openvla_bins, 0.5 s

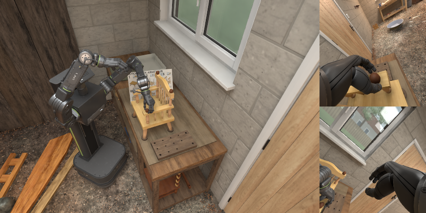R -201 -191 1048, 46 60 66, 87 -44 -20, 21, tips 12 23 104, 18 56 105, 3 57 105, -11 57 102, -23 58 92. L -88 28 1354, -16 81 57, -68 -51 53, 36, tips 13 -16 105, 20 -62 105, 5 -66 105, -8 -34 53, -18 -33 48. Base. Camera 1243, 2 -73 -68

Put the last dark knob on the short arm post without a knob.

128 128 128 128 128 128 67 128 128 128 128 128 128 128 128 128 128 128 128 128 128 128 124 89 124 128 128 128 126 128 129 128 128 127 128 128 130 128 128 128 129 129 128 129 128 128 128
